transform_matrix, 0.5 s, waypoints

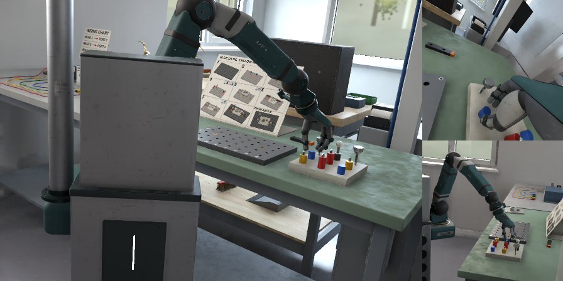R 259 -508 914, 10 2 -99, 20 -98 0, 28, tips 15 25 125, 21 68 125, 4 68 125. Base. Camera -976 -55 1272, 96 -10 -28, -8 -99 9
matrix: 0.975 0.198 0.102 0.259 0.197 -0.980 0.021 -0.508 0.104 -0.001 -0.995 0.914; gripper: 0.028; thumb: 0.015 0.025 0.125; index: 0.021 0.068 0.125; middle: 0.004 0.068 0.125
base: 0.000 0.000 0.000

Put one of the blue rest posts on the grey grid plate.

matrix: 0.974 0.199 0.104 0.259 0.198 -0.980 0.020 -0.508 0.106 0.001 -0.994 0.896; gripper: 0.013; thumb: 0.015 0.030 0.124; index: 0.021 0.059 0.125; middle: 0.004 0.061 0.125
